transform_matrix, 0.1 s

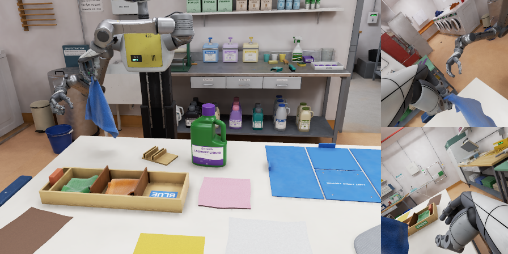R 496 -332 212, 43 80 -42, 88 -48 0, 32, tips 15 27 134, 25 75 135, 6 75 135, -11 75 131. L 579 -124 393, -1 0 -100, 18 98 0, 0, tips 17 -41 135, 26 -54 136, 7 -54 136, -11 -51 132. Base. Camera 1940 532 746, -91 -14 -40, -13 99 -4
right matrix: 0.202 0.880 0.431 0.496 0.368 -0.476 0.799 -0.332 0.908 -0.003 -0.420 0.212; gripper: 0.032; thumb: 0.015 0.027 0.134; index: 0.025 0.075 0.135; middle: 0.006 0.075 0.135; ring: -0.011 0.075 0.131
left matrix: -0.983 0.184 -0.005 0.579 0.184 0.983 -0.002 -0.124 0.005 -0.003 -1.000 0.393; gripper: 0.000; thumb: 0.017 -0.041 0.135; index: 0.026 -0.054 0.136; middle: 0.007 -0.054 0.136; ring: -0.011 -0.051 0.132
base: 0.000 0.000 0.000

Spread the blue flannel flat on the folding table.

right ring: -0.011 0.076 0.131
left matrix: -0.983 0.184 -0.005 0.579 0.184 0.983 -0.001 -0.124 0.005 -0.002 -1.000 0.393; thumb: 0.020 -0.067 0.125; index: 0.022 -0.040 0.130; middle: 0.006 -0.045 0.132
